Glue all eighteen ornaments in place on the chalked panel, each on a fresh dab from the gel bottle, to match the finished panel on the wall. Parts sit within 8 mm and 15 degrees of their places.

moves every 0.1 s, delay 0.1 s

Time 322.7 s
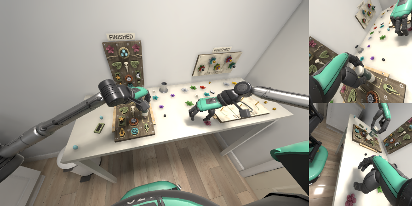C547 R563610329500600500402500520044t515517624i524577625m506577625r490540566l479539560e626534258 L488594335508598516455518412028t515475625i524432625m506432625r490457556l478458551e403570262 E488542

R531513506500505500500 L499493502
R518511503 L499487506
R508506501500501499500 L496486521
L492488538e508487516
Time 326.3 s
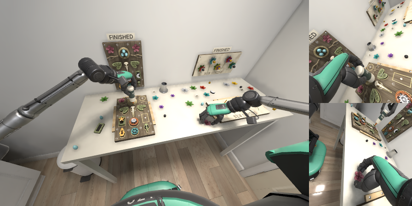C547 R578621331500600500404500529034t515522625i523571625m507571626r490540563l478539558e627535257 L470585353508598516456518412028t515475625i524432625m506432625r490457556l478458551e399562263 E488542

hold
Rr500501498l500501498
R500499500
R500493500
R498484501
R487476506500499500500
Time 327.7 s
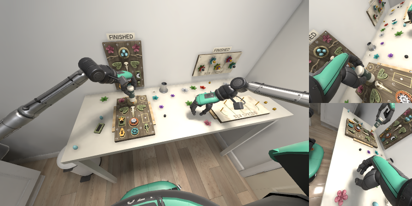C547 R562610338500600500403500525017t515530624i523563625m506562625r490540566l479539560e624538265 L470585353508598516456518412028t515475625i524432625m506432625r490457556l478458551e399562263 E488542

Rt500502500m500499500r500500499l500500499
Rt500503499i500498499m500498499r500500497l500500498
R500499500t500501500i500499500m500499500r499500500l501500500
Rt500503500i500498500m500498500r500500499l501500499
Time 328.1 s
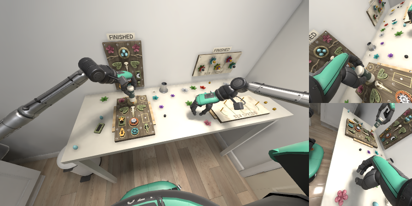C547 R563611338500600500403500525013t516533624i523561625m506560625r490540564l478539559e624538265 L470585353508598516456518412028t515475625i524432625m506432625r490457556l478458551e399562263 E488542

Rt500502500i500499500r500501498l500501498
Rt499500500m499500500r500500501l500500501
R500496500t499498500i500501500m500502500
R501489499
R511487494500502500500t500493500i500507500m500507500
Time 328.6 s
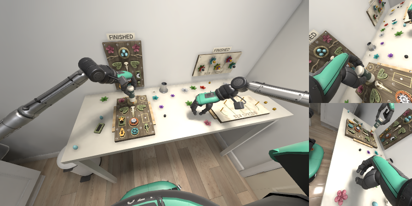C547 R563609338500600500403500525012t515533624i523560625m506560625r490540566l479539560e624538265 L470585353508598516456518412028t515475625i524432625m506432625r490457556l478458551e399562263 E488542

R525489488500506500500t500488500i500512500m500512500
R532502484500509500500t500486500i500514500m500514500
R530520485500509500500
R521526489500508500500
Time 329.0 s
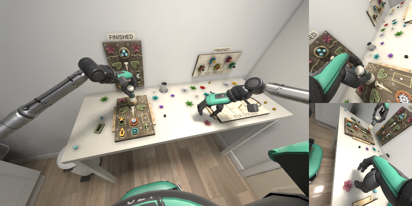C547 R573608333500600500406500534038t515520624i523574625m506574625r490540566l479539560e627533256 L470585353508598516456518412028t515475625i524432625m506432625r490457556l478458551e399562264 E488542

R512521495500506500500
R506512498
R502504499
hold
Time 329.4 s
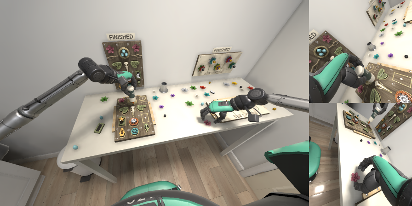C547 R578616331500600500408500540044t515517624i523576625m506576625r490540566l479539560e627531253 L470585353508598516456518412028t515475625i524432625m506432625r490457556l478458551e399562263 E488542

hold
Lt500491498i500504499m500503499
hold
hold
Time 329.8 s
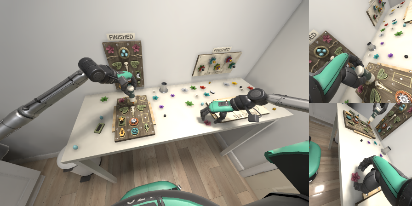C547 R578616331500600500408500540044t515517624i523576625m506576625r490540566l479539560e627531253 L470585353508598516456518412028t515475624i524432625m506432625r490457556l478458551e399562263 E488542

hold
R500502499500499500500
R500504499
R500505500
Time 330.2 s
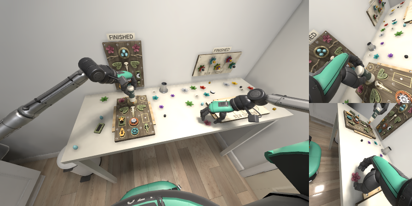C547 R578617331500600500408500539044t515517624i523576625m506576625r490540566l479539560e627532254 L470585353508598516456518412028t515475624i525432625m506431625r490457556l478458551e399562263 E488542

R500505500
R500505500
R500505500
R500505500
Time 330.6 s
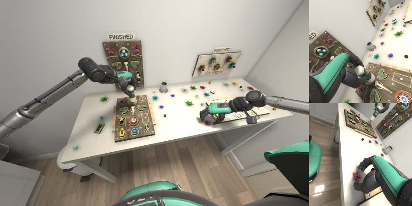C547 R578619331500600500408500539044t515517624i523576625m506576625r490540566l479539560e627532254 L470585353508598516456518412028t515475624i525432625m506431625r490457556l478458551e399562263 E488542

R499505500
R499505500
R500505499
R501505499
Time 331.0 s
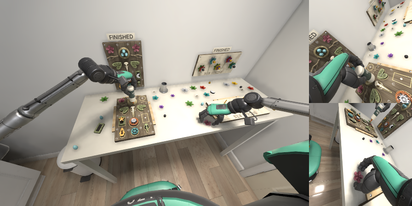C547 R578621331500600500408500539044t515517624i523576625m506576625r490540566l479539560e627533255 L470585353508598516456518412028t515475624i525432625m506431625r490457556l478458551e399562263 E488542

R501506500
R500500499
R500499499t500500501m500501501
Lt502491498
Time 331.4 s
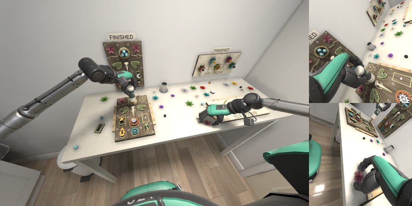C547 R578621331500600500408500539044t515517624i523576625m506576625r490540566l479539560e627533256 L470585353508598516456518412028t515475624i525432625m506431625r490457556l478458551e399562264 E488542

hold
hold
hold
Rt500505500i500496501m500495500
Rt500511500i500491501m500489500
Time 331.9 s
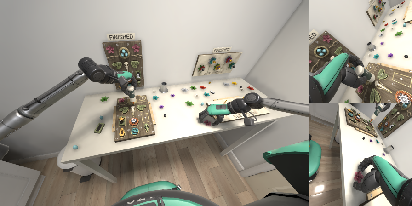C547 R578621331500600500408500539044t515517625i523576625m506577626r490540566l479539560e627533256 L470585353508598516456518412028t516474624i525432625m506431625r490457556l478458551e399562263 E488542

Rt500513500i500488500m500487500
Rt500507500i500494500m500495500
Rt500504498i500501499m500499498r500500499l500500499
Rr500500497l500500497
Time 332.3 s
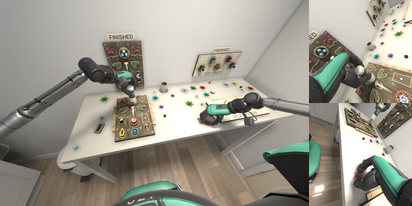C547 R578621331500600501408500539032t515522626i524568626m506570627r490540566l479539560e627533256 L470585353508598516456518412028t516474624i525432625m506431625r490457556l478458551e399562263 E488542

R501501500
Ri500499500r500500497l501500497
hold
hold
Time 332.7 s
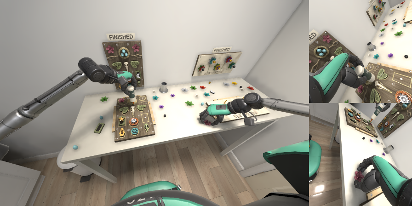C547 R578622331500600500408500539033t516522624i524570625m506572625r490540563l479539557e627533256 L470585353508598516456518412028t516474624i525432625m506431625r490457556l478458551e399562263 E488542

Rr500501499l500501499
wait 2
R500492500
R498484501500499500500
R487476506500498500500
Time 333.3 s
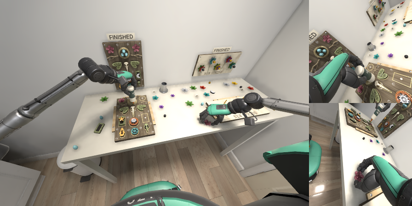C547 R578620331500600500408500539033t516522624i524570626m506572625r490541561l479540555e627533255 L470585353508598516456518412028t516474624i525432625m506431625r490457556l478458551e399562263 E488542

R473474512500497500500
R461481518500496500500 Lt500491498i499504499
R453491522499496500500
R450497524500495500500
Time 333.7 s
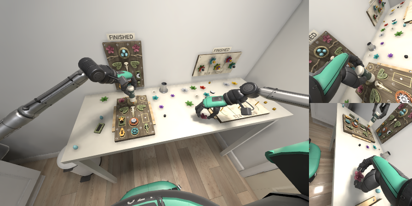C547 R568611336500600500406500535033t516522624i524570626m506572625r490541561l479540555e626535260 L470585353508598516456518412028t516474624i525432625m506431625r490457556l478458551e399562264 E488542

R450499525500495500500
R451499524500495500500
R450499523501495500500
R450499523501495500500e471514538
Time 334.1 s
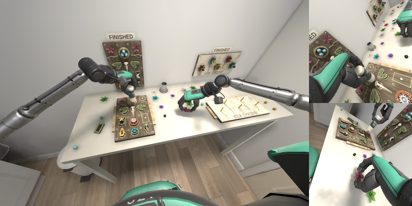C547 R546610346500600499404500528033t516522624i524570626m506572625r490541561l479540555e618545277 L470585353508598516456518412028t515474624i524432625m506431625r490457556l478458551e399562263 E488542

R450500523501495500500
R450499524501495501500
R450500524501495501500
R451500524501495500500
